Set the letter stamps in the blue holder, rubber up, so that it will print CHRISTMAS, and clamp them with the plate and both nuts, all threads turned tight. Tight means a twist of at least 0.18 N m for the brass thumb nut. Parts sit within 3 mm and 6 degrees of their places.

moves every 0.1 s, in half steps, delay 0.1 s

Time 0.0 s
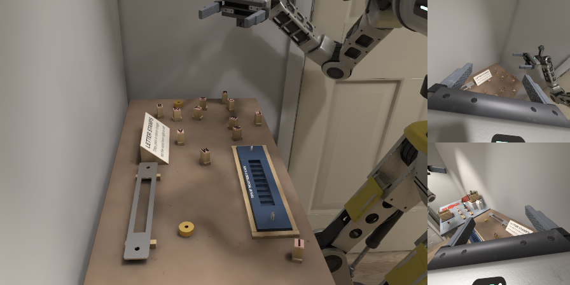C531 R510550465446508416416499554110e597589513 L532518396436529571574499568110e571543298

hold
R494500492494506504500 L488498499508496498500
R489498481483514509500 L472496496524492497500
R480500457477524519500 L443498487546484495500
R472500430476538527500 L414500469568476494500
R467518408499532522500e507544416 L401514440580472496500e560610507
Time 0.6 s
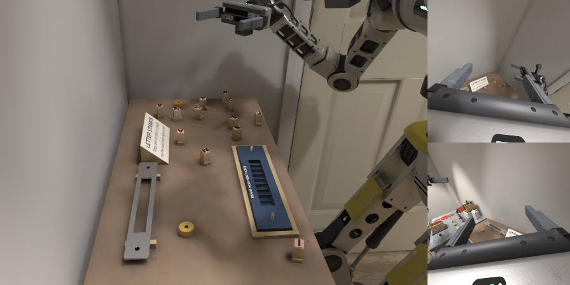C531 R506550456432489427427497568110e601598500 L521518393428509569565473571110e575555298

R466546394534512504460e464512464 L407532413578470504500e584606503
R464576400559496479460e420486504 L431550402559476513500e602590500
R460600422571492454460e389466516 L461566402535486518500e608574502
R463596446562502437470e374458499 L489570409509498521500
R468568460542518430500e374458467 L508566422485510521500
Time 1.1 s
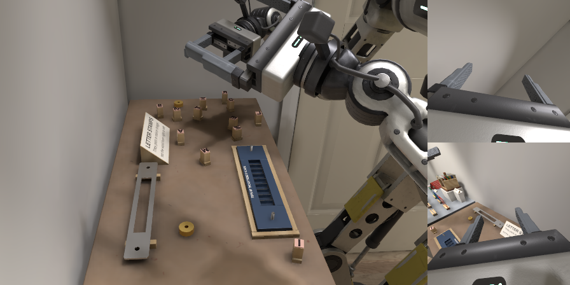C531 R495571431436544437426486565070e580595495 L506533366421472555561452563110e601575297

R480536467523526441500 L519546439467520518500
R490510469508522462500 L521520451453526515500
R495498480499514480500 L518496459449526511460
R498498492 L514480461454520507460
L512470465458514504460
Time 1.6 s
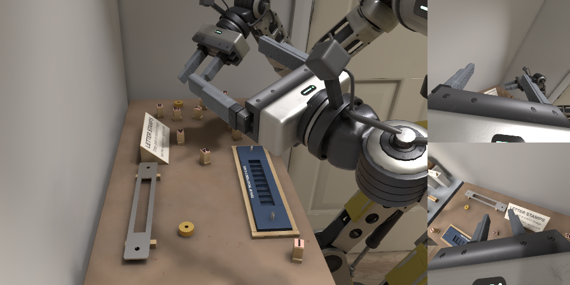C531 R493573426442563448434500575040e565590486 L510535354437492578578486561062e610542282

L510468470458512500469
L505478476458508492500
L499496482459504484500
L486524493461498474500
L473556511462492466500
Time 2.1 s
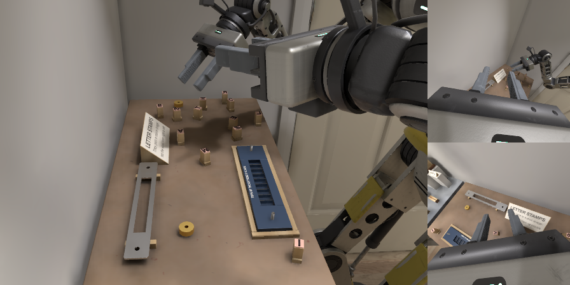C531 R493573426442563448434500575040e565590486 L511533349443526578580498560040e608535282

L462582532462486462500
L455598550462482462500
L457594558464478468500
L463578556469478478500
L475554545479484489500
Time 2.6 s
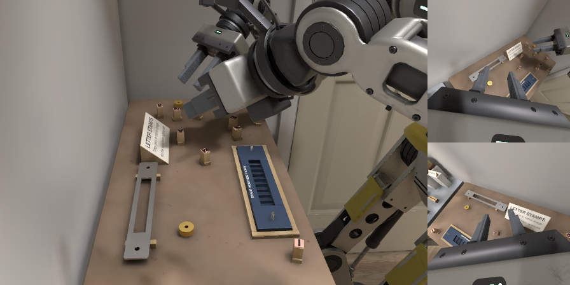C531 R493573426442563448434500575040e565590486 L499558363446566552568497574040e584538289

L487528525488490495500
L496510508494496498500
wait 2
L500500500
hold
B497500495
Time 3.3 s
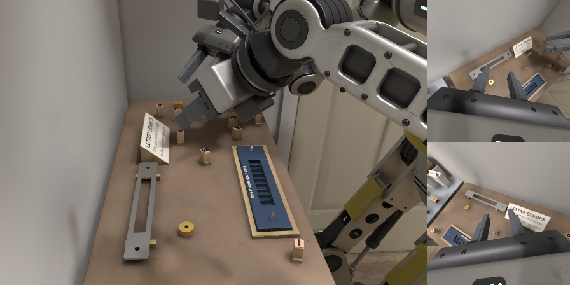C531 R493573426442563448434500575040e565590486 L498560365446569548566499575040e580539291

B487500481
L500498502 B475501463
L504496504 B465502449
R502498502 B462502444
L500500500 B465501449
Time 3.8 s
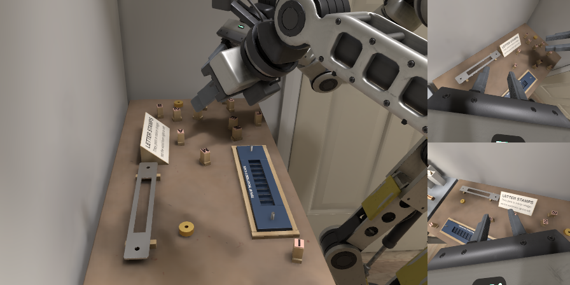C531 R510573444435563457445500583040e589590494 L507560384453569555575499566040e576539299

B475501463
B488500482
L496502496
R496502498
hold
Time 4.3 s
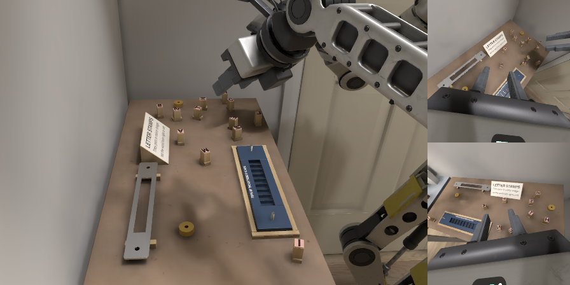C531 R519573453432563461451500587040e602590496 L511560392457569558580499560040e576539303

hold
hold
R484510507500502500500
R463522516500506500500
R436536529500510498500
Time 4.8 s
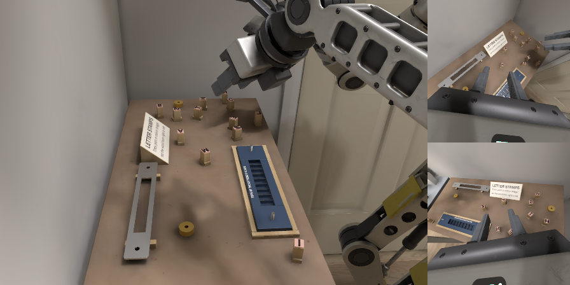C531 R514576455432563463453500588040e601590496 L511560392457569558580499560040e576539303

R416546539500514498500
R407552543502516498500
R405554543502516498500e469486480
R405554543502516498500e463482476
R405554545500516500500e459476478
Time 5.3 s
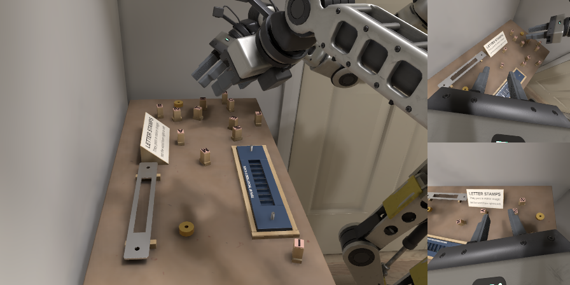C531 R491589465429565473464500593040e593586492 L511560392457569558580499560040e576539303

R407552545500516500500e455468477
R412548541502516498500
R434536530502512498500
R459524520502508500500
R479510509
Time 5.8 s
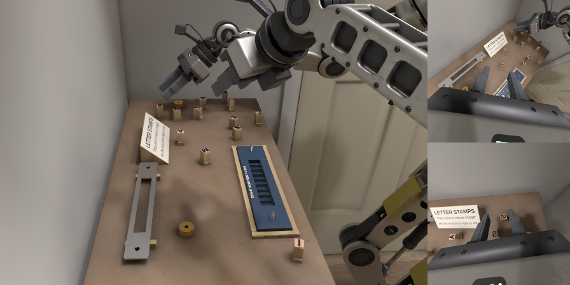C531 R471601474427566482476500597040e583577487 L511560392457569558580499560040e576539303

hold
R500500500
hold
R500502502
R500512500
R500526500
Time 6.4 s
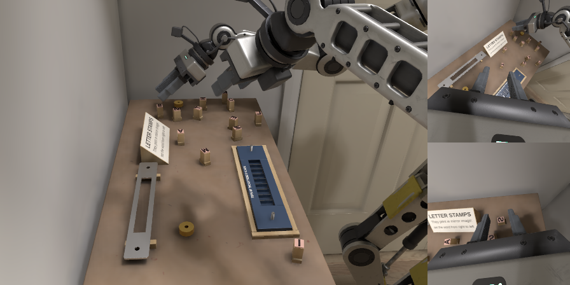C531 R471602474427566482476500597040e582576487 L511560392457569558580499560040e576539303

R500540500
R500546500498502500500
R498536500
R498522500500500500500
R500510498
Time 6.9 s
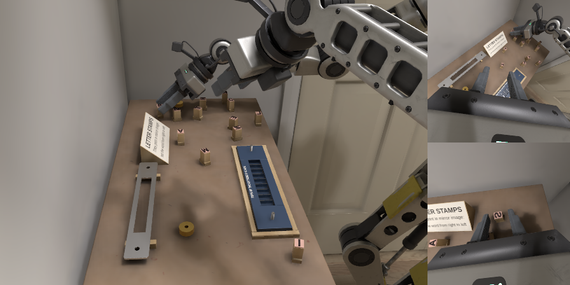C531 R471611474427566482476500597040e583578486 L511560392457569558580499560040e576539303

R500504498500500500474
hold
hold
hold
R500496500
R500480500
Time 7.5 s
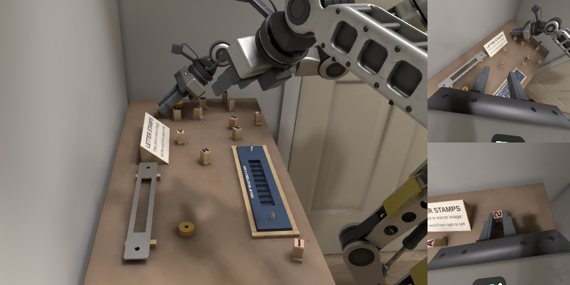C531 R471612474427566482476500597017e583578485 L511560392457569558580499560040e576539303

R502460500
R507438490500494500500
R517428477500488500500e500498508
R537444450500472500500e512512507
R558472421500458500500
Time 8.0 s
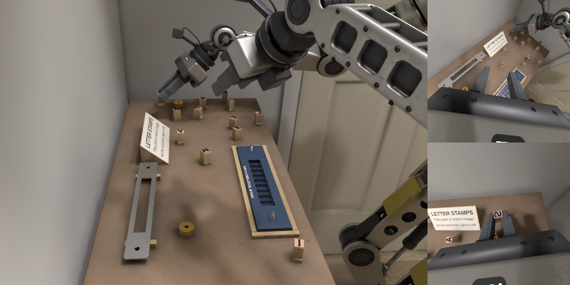C531 R473598470428566477470500595017e584578488 L511560392457569558580499560040e576539303

R569492406500450500500
R574500400500446500500
R578502398500446500500
R580502398500446498500
R580502398500444498500e507512484
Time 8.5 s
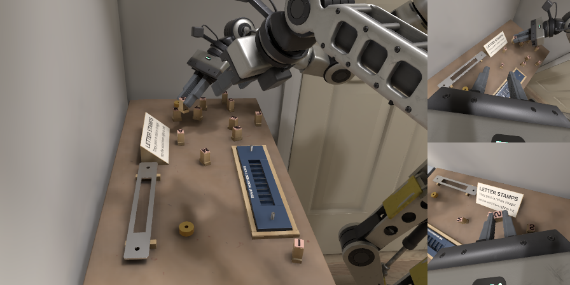C531 R493595445446566448431499572017e589584488 L511560392457569558580499560040e576539303

R580502400498444500500e503510478
R580502402498446500500e501506478
R580502402500446500500e495502476
R581502404500446498500e490500469
R579504406500446498500e488498465
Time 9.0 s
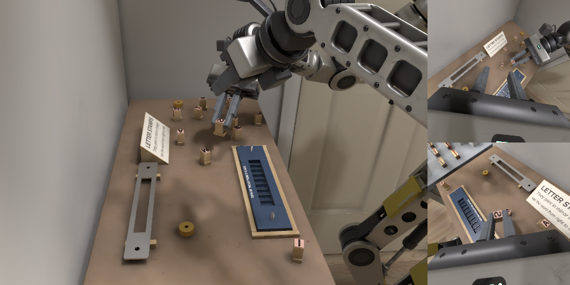C531 R514596419478566428404500529017e589585482 L511560392457569558580499560040e576539303

R575512414500450500500e490498463
R564520427500458500500e494500466
R543518452500472500500
R519512479500486500500
R504504494
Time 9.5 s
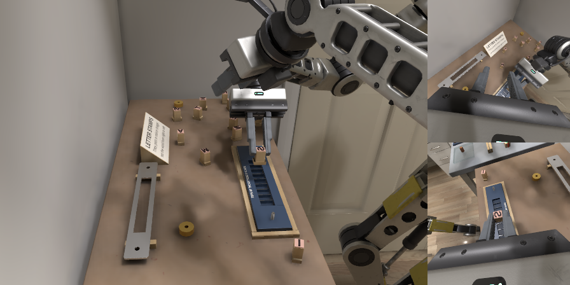C531 R530599400505566425400500493017e587585475 L511560392457569558580499560040e576539303

hold
R500500500
hold
hold
R500504500
R500510500
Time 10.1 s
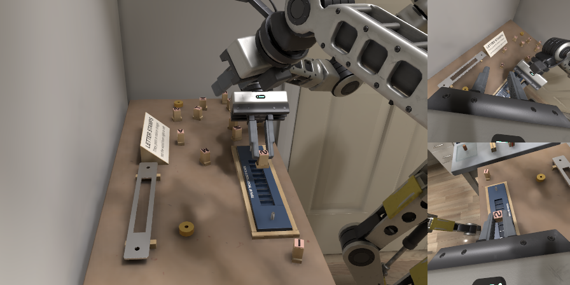C531 R530600400506566425400500492017e587585475 L511560392457569558580499560040e576539303

R498524500
R498536500
R500538500
R500530500
R500522500
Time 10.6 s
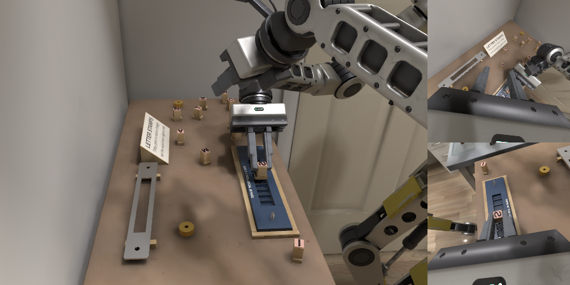C531 R530608400506566425400500492017e589587474 L511560392457569558580499560040e576539303

R500516500
R500510500
hold
R500500500
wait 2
R500500500498500500511
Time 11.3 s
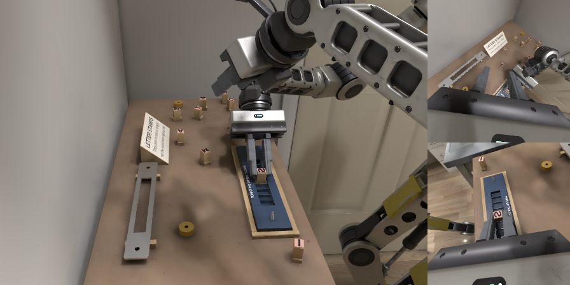C531 R530610400506566425400500492017e590587474 L511560392457569558580499560040e576539303

hold
hold
hold
R500492500 L504508494500496500500
R500476500 L513520481498490500500
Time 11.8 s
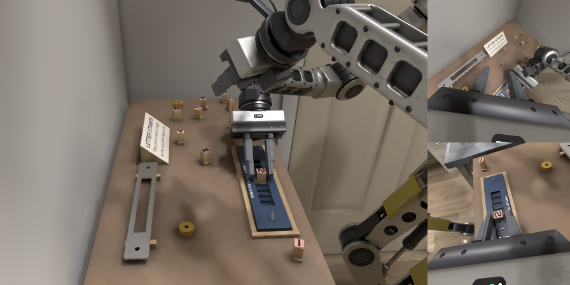C531 R530610400506565425400500492028e590587474 L512561392457569558579499561040e576539302

R498458502 L524540461496480498500
R498446508502502500500e488490501 L535562444496468496500
R486452527502506500512 L544576432494460494500
R473472555500512500500 L548580427494458494500
R457490582500518500500 L548580427494458494500
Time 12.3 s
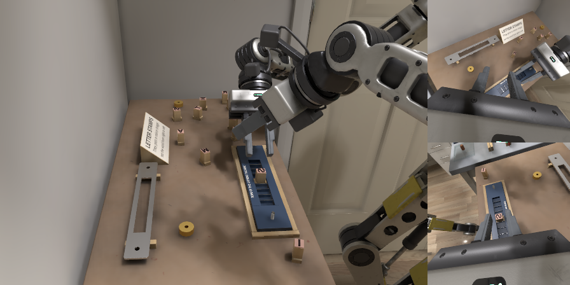C531 R527599406502566425400500497040e587585478 L521577376445573540558499582040e590540293

R451500595500522498500 L548580427494458494500
R446504603500522498500 L540578424496458494500
R446506605502522500500e504490538 L530578424496460492500
R446504605502524500500 L530568436496466492500
R446504605502524500500 L540548456498474496500
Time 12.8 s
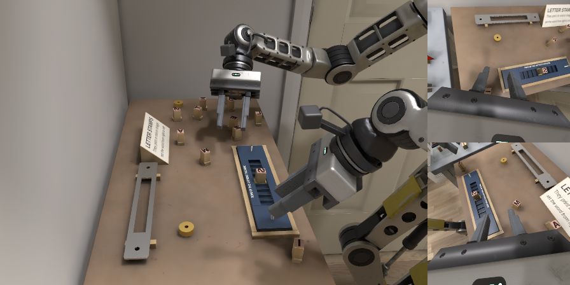C531 R513599433487567427402501518040e588582489 L532597357440578516525500597040e602540288

R446504607502524500500 L537528478500484498500
R448504605502524500500 L519510491
R446504603502524500500
R448506601502522500500
R459504584500518500500
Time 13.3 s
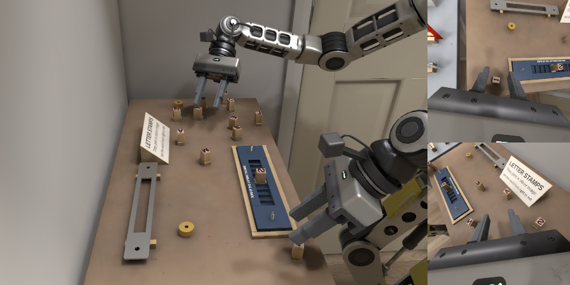C531 R498601464471568432408501540040e585575498 L537601354439579511518500598040e605539287

R473502555500512500500
R485502525502506500500
R494500508
R500500502
hold
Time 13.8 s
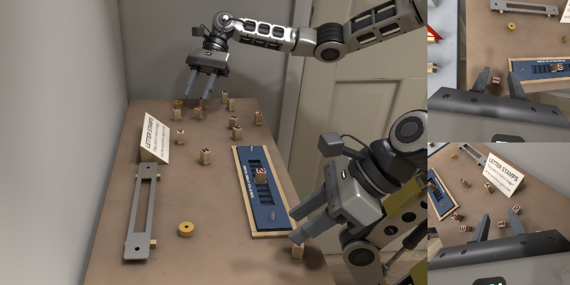C531 R495601469468568434410500543040e584571499 L537601354439579511518500598040e605539287

hold
L500514500
L500528500
L500540500
L500544502
L500536500
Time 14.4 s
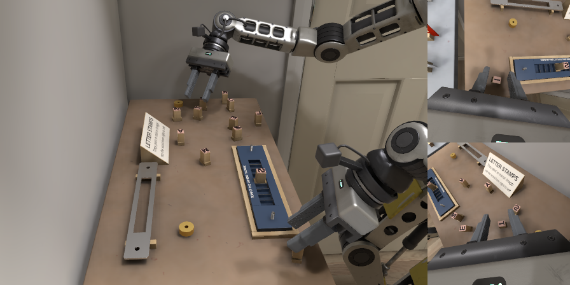C531 R495601469468568434410500543040e584571499 L537607354439579511518500598040e603542288

L502522500
L500510500
L500504500498500500474
hold
hold
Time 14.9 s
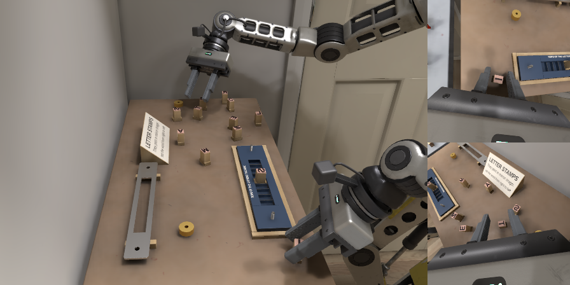C531 R495601469468568434410500543040e584571499 L537612354439579511518501598017e602544288

hold
L500496502
L500480502
L496460502500502500500
L480438507500508500500
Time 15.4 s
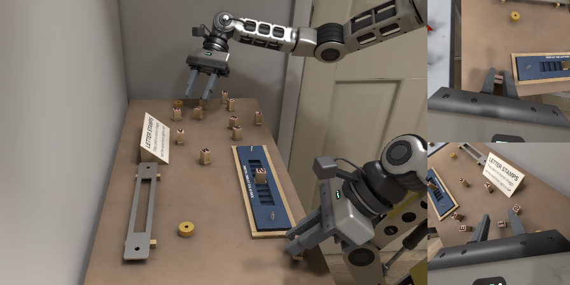C531 R495601469468568434410500543040e584571499 L537607354439579511519500598017e603542288

L467428520500518500500
L483446557500540500500
L505474594500562500500e467506512
L506490612500574500500e449514523
Re500506494 L494498616500578500500e436520534
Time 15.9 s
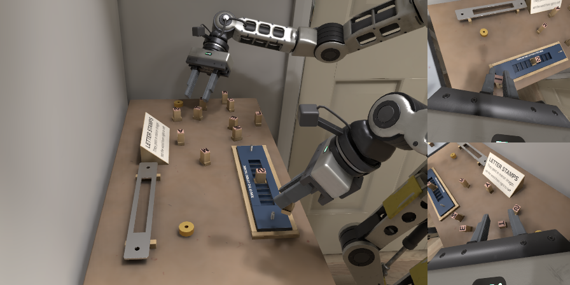C531 R495601469468568434410500543040e584571499 L533596372449579535557501582017e596542291

L488502613500580500500
L488502611502580500500
L490506610500578500500
L490514602500574500500
L494518574500556500500
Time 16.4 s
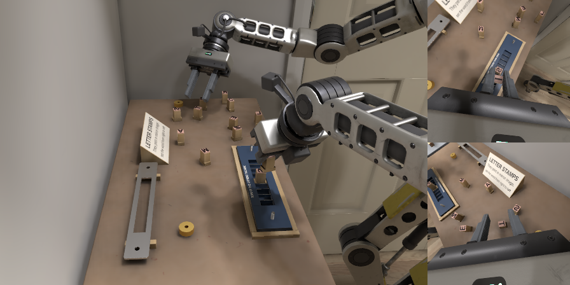C531 R495601469468568434410500543040e584572498 L530598404489579560598500518017e574549307

L498516544502534500500
L499508518502516502500
hold
L500500500
hold
L502502500
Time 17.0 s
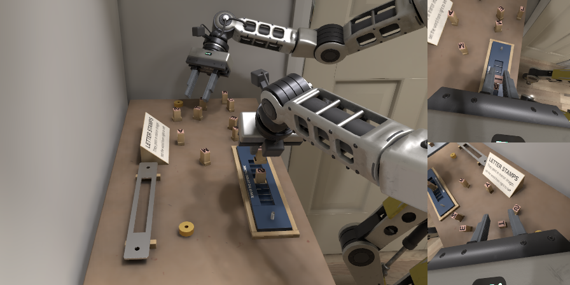C531 R495601469468568434410500543040e584572499 L530600408495579562600500508017e570551312

L504506500498498500500
L504510502
L504524502
L502536500
L500538500
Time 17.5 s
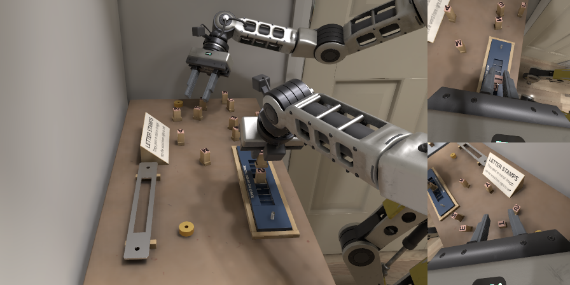C531 R495601469468568434410500543040e584572499 L530605408494579561600500509017e570553313

L500530500
L500522500
L500514500
L500516498
hold
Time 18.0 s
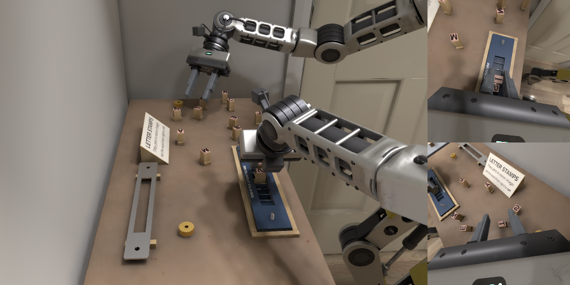C531 R495601469468568434410500543040e584572498 L530609408494579562600500509018e570555313

hold
hold
L500506498
L500500498
L500492498
L500484500
